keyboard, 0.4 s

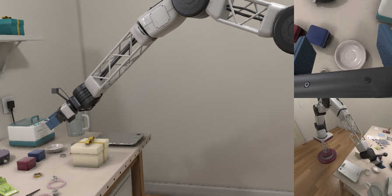R -432 302 1297, -83 54 -16, -19 0 98, 94. Camera 437, -1 17 99, 100 6 0

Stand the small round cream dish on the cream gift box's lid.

> f11
